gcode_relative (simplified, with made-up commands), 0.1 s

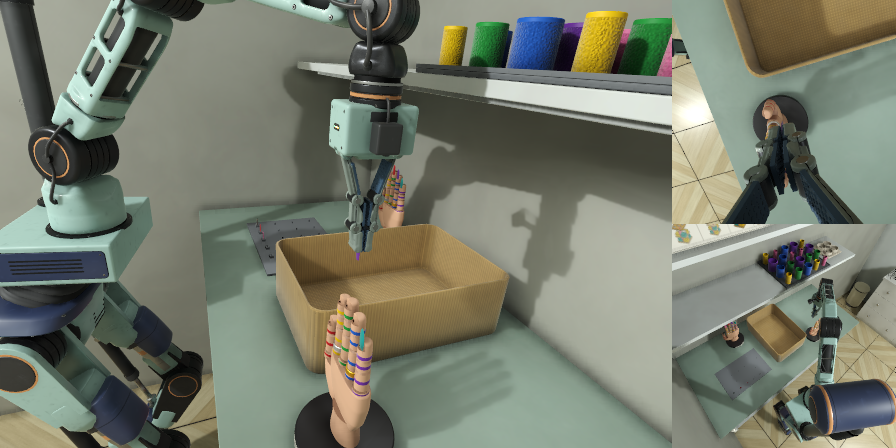R 510 -313 304, -1 0 -100, 99 17 -1, 1. Base. Camera 377 -792 531, 18 90 -39, 98 -17 6

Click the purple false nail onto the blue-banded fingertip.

G91 G1 X-6.0 Y-23.3 Z-0.3 A0.0 B0.0 C0.0 S0.0
